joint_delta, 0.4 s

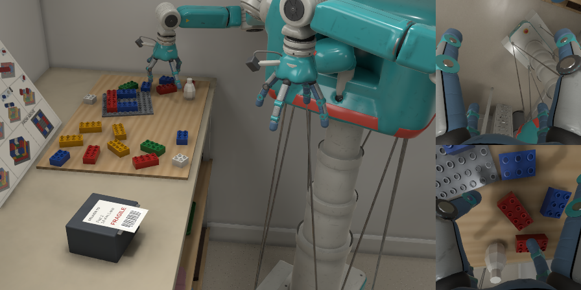R joints -56 33 55 119 -123 94 -16, -11 -644 875, -5 -14 -99, -95 31 0, 82, tips 0 -50 123, 95 0 110, 0 45 123, -93 0 111. L joints 98 26 -66 100 -80 96 5, 354 -7 1090, 0 0 -100, 0 -100 0, 126, tips 0 73 123, 73 0 123, 0 -73 123, -73 0 123. Torso joints 475. Base. Camera 1184 359 1541, -72 -47 -51, -56 83 4

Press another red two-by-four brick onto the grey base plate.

R510462513498473510469495t500504500i500500499m500498500r497500497 L499500499501499499500500 B500500500
